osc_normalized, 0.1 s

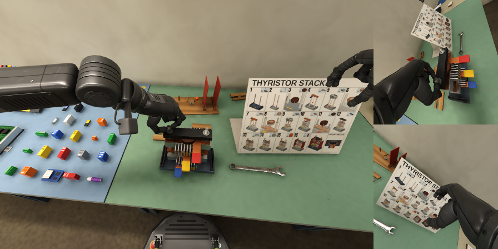R 405 -406 316, 0 0 -100, 100 0 0, 62, tips 15 8 124, 23 85 125, 6 85 126, -10 41 66, -21 39 59. L 366 52 206, 2 -2 -100, -45 89 -3, 5, tips 17 -32 106, 19 -60 108, 7 -45 63, -10 -43 56, -22 -42 51. Base. Head 0 48. Camera 103 -2 563, 62 0 -79, 0 -100 0

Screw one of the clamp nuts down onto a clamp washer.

[0.000, 0.000, 0.000, 0.000, 0.000, 0.000, -0.30, 0.000, 0.000, 0.000, 0.000, 0.000, 0.000, 0.000, 0.000, 0.000, 0.000, 0.000, 0.000, 0.000, 0.000, 0.000, -0.003, 0.000, -0.001, 0.004, -0.002, -0.105, 1.00, 0.000, 0.000, 0.000, 0.000, 0.000, 0.000, 0.000, 0.000, 0.000, 0.000, 0.000, 0.000, 0.000, 0.000, 0.000, 0.000, 0.000, 0.000, 0.000, 0.000]
